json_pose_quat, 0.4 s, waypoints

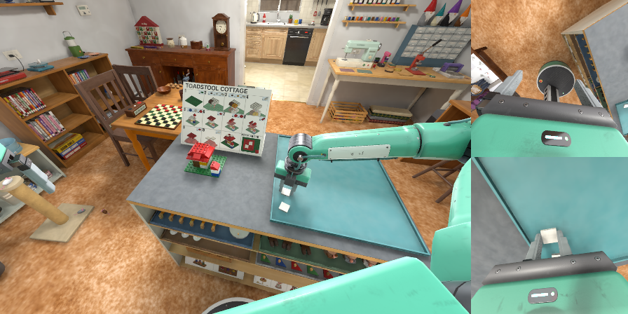R 474 -295 21, -1 0 -100, -61 -79 0, 31. L 416 379 265, -1 0 -100, 39 -92 0, 110. Base. Camera 135 -18 561, 71 -16 -68, -22 -98 0
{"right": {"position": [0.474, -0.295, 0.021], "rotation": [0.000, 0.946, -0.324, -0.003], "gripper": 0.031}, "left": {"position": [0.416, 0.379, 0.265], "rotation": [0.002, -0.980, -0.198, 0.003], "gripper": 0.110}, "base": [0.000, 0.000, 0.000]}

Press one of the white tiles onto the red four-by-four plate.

{"right": {"position": [0.475, -0.294, 0.056], "gripper": 0.000}}
